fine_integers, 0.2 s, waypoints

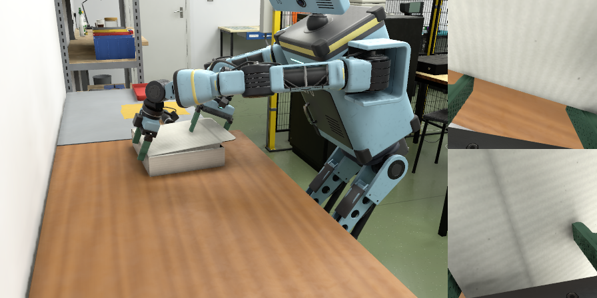R 482 -79 69, 40 2 -92, 91 4 40, 108. L 729 -10 63, 36 -14 -92, -4 99 -16, 104. Base. Camera 835 1349 561, -26 -90 -35, -96 28 0
48170,-7880,6867,19538,20402,4292,10815,72916,-995,6259,-930,27679,-2134,10449,0,0,0

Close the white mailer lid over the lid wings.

48182,-7865,6842,19531,20408,4272,10815,72959,-1012,6086,-984,27668,-2240,10458,10,0,0
